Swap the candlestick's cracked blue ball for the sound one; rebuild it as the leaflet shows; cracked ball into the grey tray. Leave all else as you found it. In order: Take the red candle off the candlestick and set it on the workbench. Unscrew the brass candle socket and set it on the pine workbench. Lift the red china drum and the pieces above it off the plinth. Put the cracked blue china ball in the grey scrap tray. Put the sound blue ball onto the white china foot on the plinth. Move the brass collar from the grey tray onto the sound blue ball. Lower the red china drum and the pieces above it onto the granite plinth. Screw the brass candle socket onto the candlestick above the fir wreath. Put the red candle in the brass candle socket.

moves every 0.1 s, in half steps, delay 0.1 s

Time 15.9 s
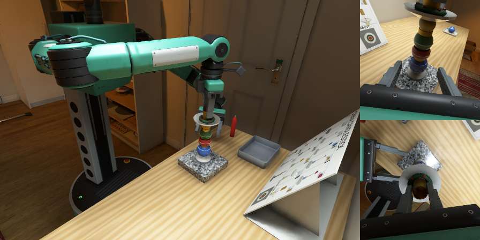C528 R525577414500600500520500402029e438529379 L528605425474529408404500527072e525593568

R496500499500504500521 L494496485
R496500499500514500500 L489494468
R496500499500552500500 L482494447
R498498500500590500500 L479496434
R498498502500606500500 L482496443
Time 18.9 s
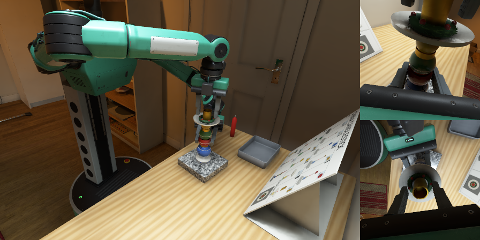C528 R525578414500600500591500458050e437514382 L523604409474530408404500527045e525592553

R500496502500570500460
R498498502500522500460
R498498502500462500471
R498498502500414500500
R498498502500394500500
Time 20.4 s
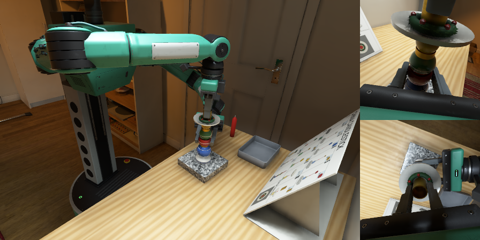C528 R526577414500600500514500599029e437521381 L523604409474529408404500527045e525592553

R494498501502388500500
R494498499502388500500
R494498499502390500500
R494500499502388500500
R494500499502388500500
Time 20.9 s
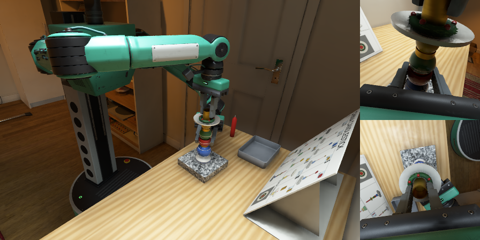C528 R526577414501600500423501564029e438524380 L523604410474529408404500527045e525592553

R494500497500388500500
R496500497500390500500e508508503
R496500497500388500500
R496500497500388500500
R496500497500388500500
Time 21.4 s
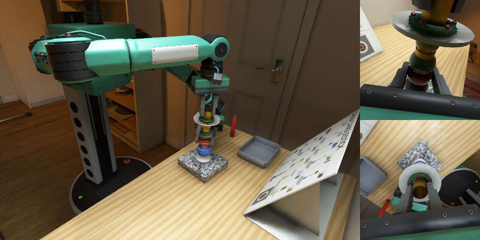C528 R525577414501600500406501466029e438526380 L523604410474529408404500527045e525592553

R496500497500388500500
R498500498500388500500
R498500498500388500500
R498500500502388500500e504504503
R498500500502396500500
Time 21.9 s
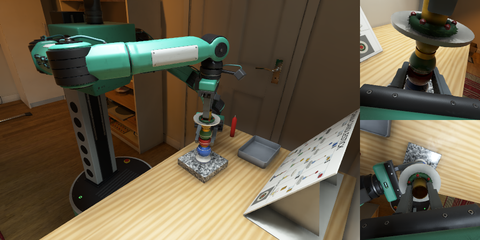C528 R525577414500600500481500402029e438529379 L523604409474529408404500527045e525592553

R498500500500434500500
R498500500500476500500
hold
hold
R498500500500504500521
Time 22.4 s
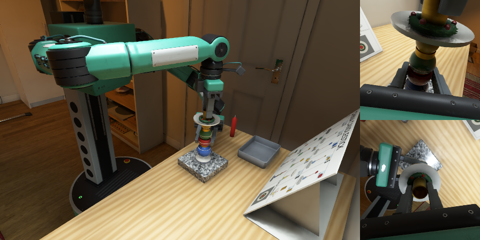C528 R525577414500600500521500402029e438529379 L523604409474530408404500527045e525592553

R498500500500516500500
R500498502500552500500
R498496502500588500500
R498496502500606500500
R498498502500610500500
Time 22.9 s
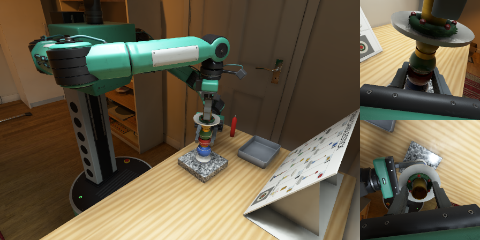C528 R525577414500600500475500403050e438528379 L523604409474530408404500527045e525592553

R498498502500610500500
R498498502500610500500e503488505
R498498502498610500500
R498496502498612500500
R498498502500612500500
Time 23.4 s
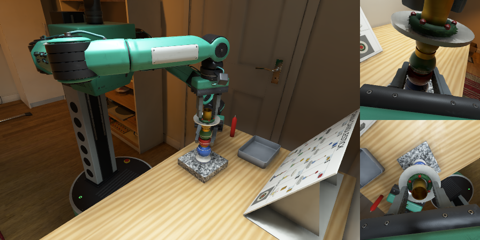C528 R525577414500600500405500470050e438526380 L523604409474530408404500527045e525592553

R498498502500610500500
R498498502500610500500
R498498502500610500500
R498498500498610500500
R498498500498610500500e501488504
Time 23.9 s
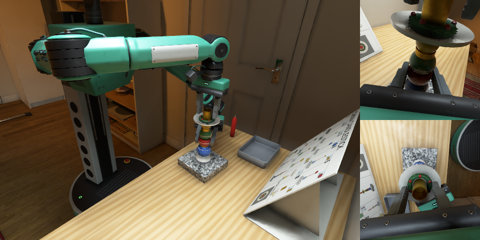C528 R525577414500600500425500566050e437524380 L523604409474530408404500527045e525592553

R498498502500610500500
R498498502500610500500
R498498502498610500500
R498498502498610500500
R498498502500610500500
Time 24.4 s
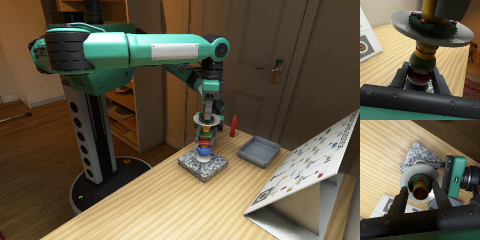C528 R525577414500600500516500599050e437521380 L523604409474530408404500527045e525592553

R498498502500612500500e503486507
R498498502500610500500
R498496502498610500500
R498498500500610500500
R498498500500608500500
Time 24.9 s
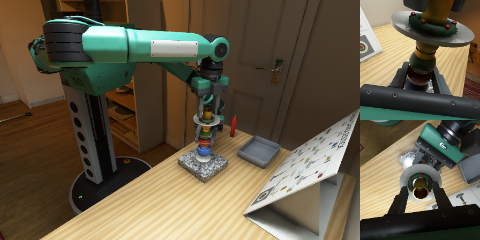C528 R525577414500600500593500538050e437518381 L523604409474530408404500527045e525592553

R496498499500610502500
R498496502500610502500
R498498502498610500500e504482511
R498498502498604500460
R498496502500568500460
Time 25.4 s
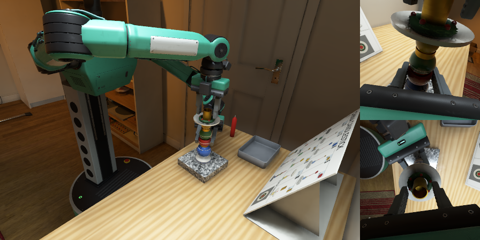C528 R525577414500600500575500434048e437513383 L523604409474530408404500527045e525592553

R498498502500522500460
R498500502500464500471
R498500502500416500500
R498500502500392500500
R496500501502386500500
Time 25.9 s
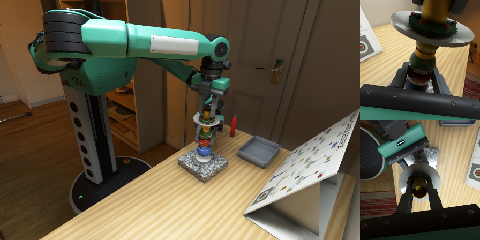C528 R525577414500600500591500458029e437514383 L523604409474530408404500527045e525592553

R496500501502386500500
R495500503502384500500
R495500503502386500500e504516499
R493500503502388500500
R493500503500388500500
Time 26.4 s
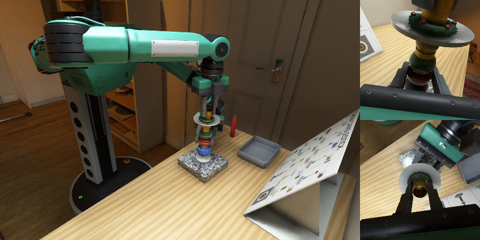C528 R526577414500600500583500556029e437518381 L523604409474529408404500527045e525592553

R494500501500386500500
R492500501502386502500
R492500501502386502500
R492500501502386502500
R492500501500386500500e504510501
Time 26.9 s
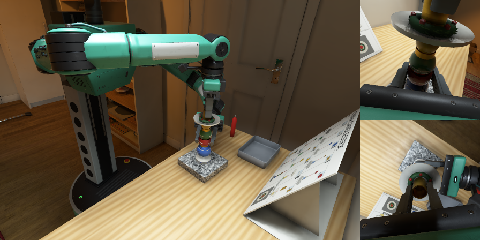C528 R526577414500600500495500600029e437522380 L523604410474529408404500527045e525592553

R492500499502388500500
R492500499502386502500
R492500497500386502500
R492500497500388502500
R492500497500386502500
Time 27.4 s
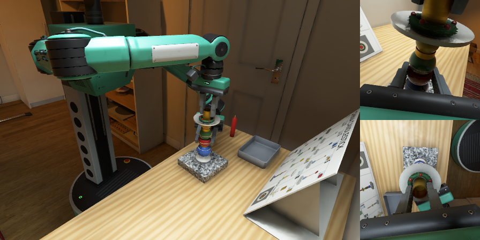C528 R526577414501600500411501547029e437524380 L523604410474529408404500527045e525592553

R494500497500386502500
R494500497500388500500e502506500
R494500497500388500500
R494500497500386500500
R496500497500386500500
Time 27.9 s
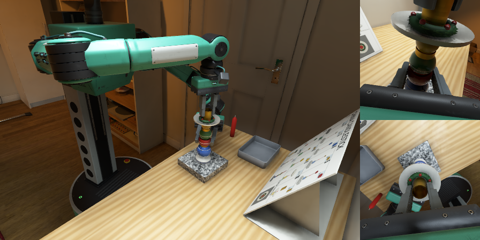C528 R525577414501600500414501448028e437526380 L523604410474529408404500527045e525592553

R496500497500386500500
R496500497500386500500
R496500497500388500500
R498500500500396500500
R498500500500434500500
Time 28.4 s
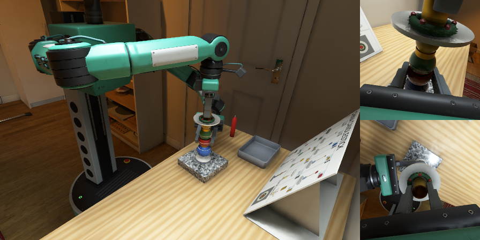C528 R525577414500600500500500400028e438529379 L523604410474529408404500527045e525592553

hold
R498500500500496502500
hold
R498500500500500500500
R498500500500502500522
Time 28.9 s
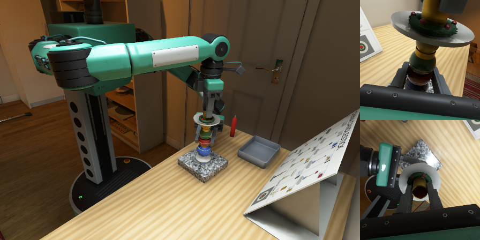C528 R525577414500600500520500402028e438529379 L523604410474530408404500527045e525592553

R498500500500504500500
R498500502500514500500
R498498502500550500500e500494502
R498496502500588500500
R498496502498608500500
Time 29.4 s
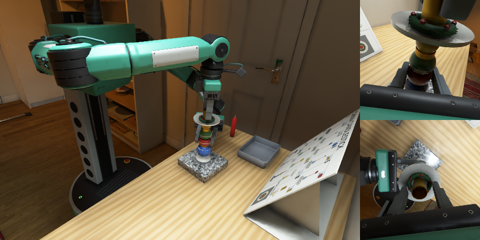C528 R525577414500600500495500400050e438529379 L523604410474530408404500527045e525592553

R498498502498610500500
R498498502500610500500
R498498502500610500500
R498498500498610500500e503490505
R498498502498610500500
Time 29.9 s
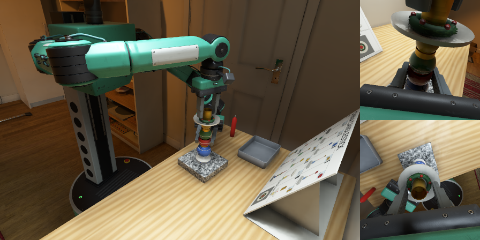C528 R525577414500600500412500452050e438528380 L523604410474530408404500527045e525592553

R498498502500610498500
R498498502500610500500
R498498500500610500500
R498498502498610500500
R498498502498610500500e501488504
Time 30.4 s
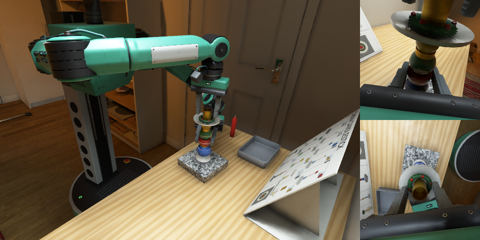C528 R525577414500600500418500558050e437525380 L523604410474530408404500527045e525592553

R498496502500610500500
R498498502500610500500
R498498500498612500500
R498498502498610500500
R498498502500610500500e505488507
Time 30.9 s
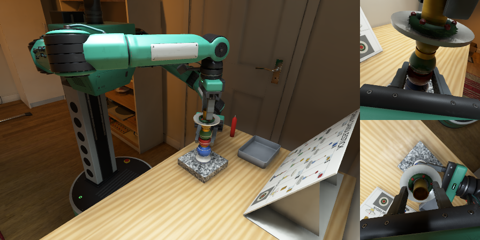C528 R525577414500600500496500600050e437522380 L523604410474530408404500527045e525592553

R498498502500610500500
R498496502498610500500
R498498502498610500500
R498498500500610500500
R498498500500612500500
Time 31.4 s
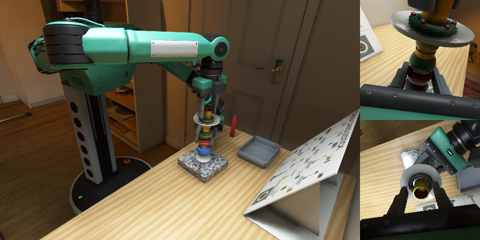C528 R525577414500600500583500556050e437519381 L523604410474530408404500527045e525592553

R498498502500610500500
R498498502500608500500e505484509
R498498500500610500500
R498496502500610500500
R498498502500604502460
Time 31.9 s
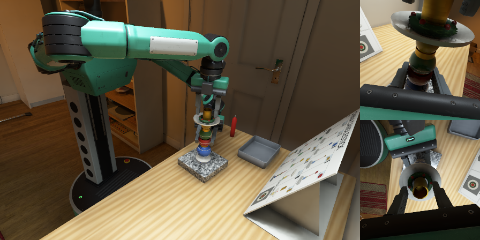C528 R525577414500600500591500459050e437515382 L523604410474530408404500527045e525592553

R498498502500570502460
R498498500498522500464
R498498502500462500500
R498498502500414500500
R498498502502392500500
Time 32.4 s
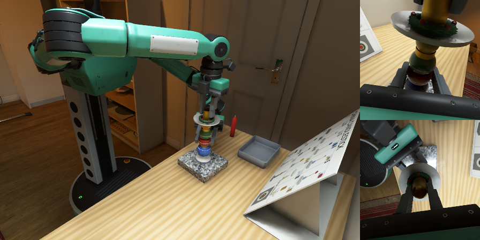C528 R525577414500600500581500441028e437513383 L523604409474530408404500527045e525592553

R495498503502388500500
R495498503502390500500
R495498503502388500500e504514499
R493498503502388500500
R493498503502388502500
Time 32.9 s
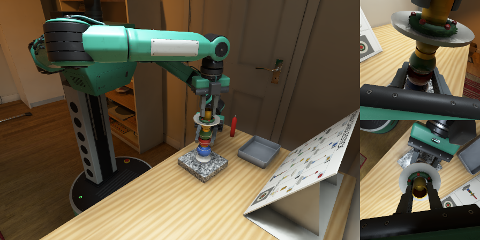C528 R526577413501600499592500539028e437517381 L523604410474529408404500527045e525592553

R491498503502388502500
R491498503502388502500
R491498503502388502500
R490498501502390502500
R490498501502388502500e504512501
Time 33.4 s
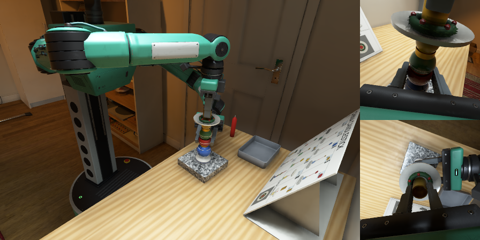C528 R526577414501600500515500599028e437521380 L523604410474529408404500527045e525592553

R490498501500388502500e502510500
R492498499500386502500e504514501
R492498499500388502500e504514501
R492498499500390502500e508512503
R492498497500388502500e504514501
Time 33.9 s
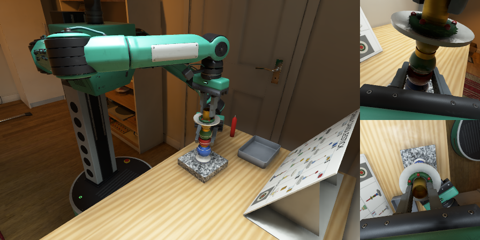C528 R526577414501600500422501563028e437524380 L523604410474529408404500527045e525592553

R492498497500388502500e504514501
R493498495500390502500e502510500
R495498495500388502500e506508503
R495498495500388502500
R495498495500390502500
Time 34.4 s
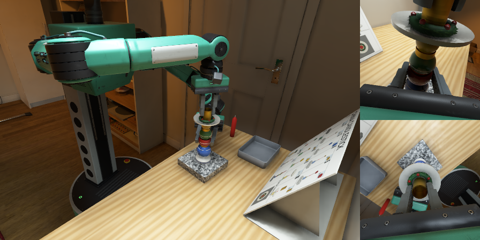C528 R525577414501600500406501466028e437526380 L523604410474529408404500527045e525592553

R497498495500390502500
R497498495500388500500
R497498495500388500500
R496498497500388500500
R498498498500396500500
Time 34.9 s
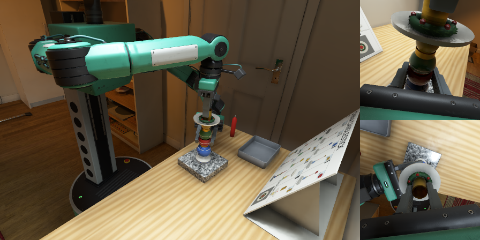C528 R525577414500600500481500402028e438529379 L523604410474529408404500527045e525592553

R498498500500434500500
hold
hold
R498498500500500500500
hold
R498498500500500500522
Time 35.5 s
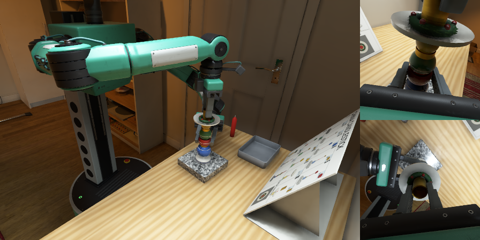C528 R525576414500600500520500402028e438530379 L523604410474530408404500527045e525592553

R498498500500504500500
R498498502500514500500
R498498502500550500500e505492505
R498498502500588500500
R498498502500606500500
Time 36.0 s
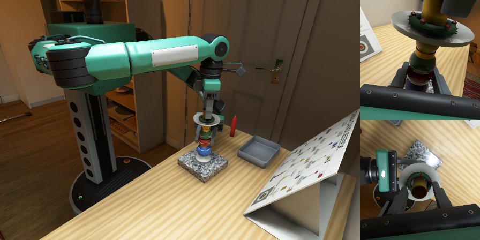C528 R525576414500600500495500400050e438529379 L523604410474530408404500527045e525592553

R498500502500612500500
R498498500500610500500
R498498502500610500500
R498498502500610500500e503490505
R498498502500610502500
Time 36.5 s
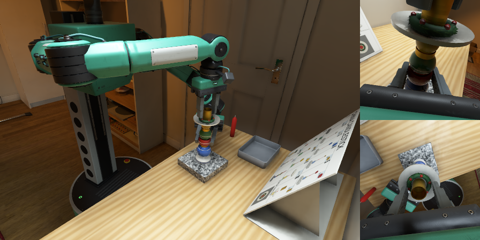C528 R525577414500600500412501452050e437528379 L523604410474530408404500527045e525592553

R498496500498610500500
R498498502498610500500
R498498502500610500500
R498498502500610500500
R498498500498610500500
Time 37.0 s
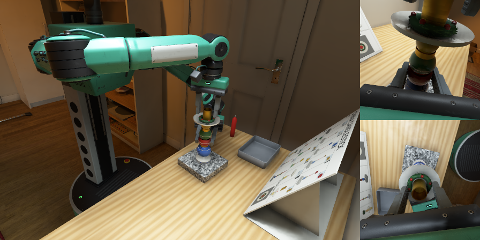C528 R525577414500600500413500549050e437525380 L523604410474530408404500527045e525592553

R498498502498610500500e501490504
R498498502500610500500
R498498502500610500500
R498498502500610500500
R498498502498610500500e503486507
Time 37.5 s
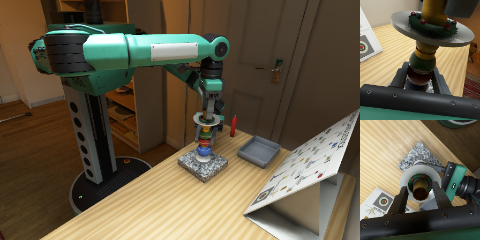C528 R525577414500600500496500600050e437522380 L523604410474530408404500527045e525592553

R498498500498610500500
R498496502500610500500
R498498502500610500500
R498498500498610500500
R498498502498610500500
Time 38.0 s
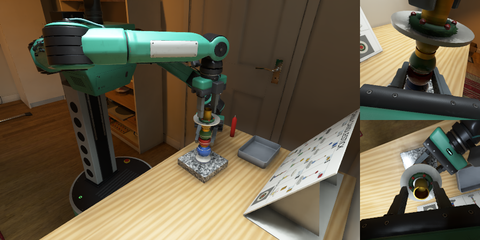C528 R525577414500600500583500555050e437519381 L523604410474530408404500527045e525592553

R498498502500610500500
R498498502500610500500e505484509
R496498499500610500500
R498496502500608500500
R498498500500602500460
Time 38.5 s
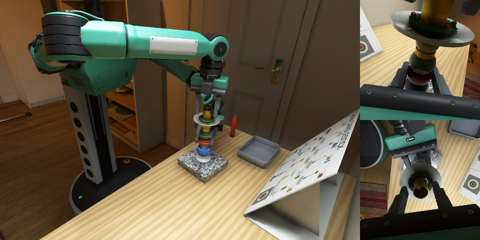C528 R525577414500600500591500458050e436515382 L523604410474529408404500527045e525592553

R498498502500568500460
R498498502500524500463
R496498501500464500500
R496498501500416500500
R495498503500396500500
